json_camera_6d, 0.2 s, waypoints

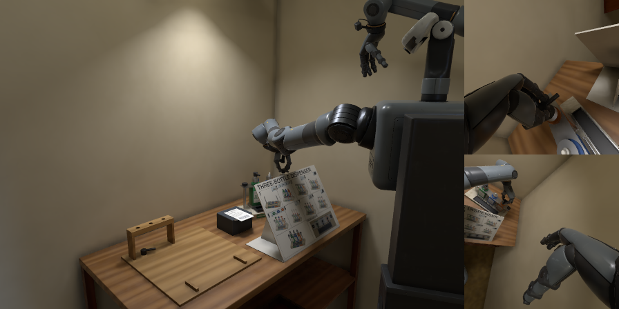R 539 -322 1210, 36 93 3, -11 1 99, 96, tips 17 -13 122, 29 106 123, 6 107 125, -18 107 121. L 257 75 1638, 6 98 17, -95 11 -29, 13, tips 17 -33 123, 25 -65 125, 6 -62 124, -14 -43 57. Base. Camera 653, -1 -97 -23
{"right": {"position": [0.539, -0.322, 1.210], "rotation": [-0.925, 0.364, -0.106, -0.111, 0.009, 0.994], "gripper": 0.096, "thumb": [0.017, -0.013, 0.122], "index": [0.029, 0.106, 0.123], "middle": [0.006, 0.107, 0.125], "ring": [-0.018, 0.107, 0.121]}, "left": {"position": [0.257, 0.075, 1.638], "rotation": [0.307, 0.147, -0.940, -0.950, 0.113, -0.292], "gripper": 0.013, "thumb": [0.017, -0.033, 0.123], "index": [0.025, -0.065, 0.125], "middle": [0.006, -0.062, 0.124], "ring": [-0.014, -0.043, 0.057]}, "base": [0.000, 0.000, 0.000]}

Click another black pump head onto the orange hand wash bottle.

{"right": {"position": [0.540, -0.322, 1.209], "rotation": [-0.925, 0.364, -0.106, -0.111, 0.008, 0.994], "gripper": 0.096, "thumb": [0.017, -0.013, 0.122], "index": [0.029, 0.106, 0.124], "middle": [0.006, 0.107, 0.125], "ring": [-0.018, 0.107, 0.121]}, "left": {"position": [0.257, 0.074, 1.638], "rotation": [0.308, 0.149, -0.940, -0.949, 0.115, -0.292], "gripper": 0.014, "thumb": [0.017, -0.032, 0.123], "index": [0.025, -0.066, 0.125], "middle": [0.006, -0.063, 0.124], "ring": [-0.013, -0.043, 0.057]}, "base": [0.000, 0.000, 0.001]}
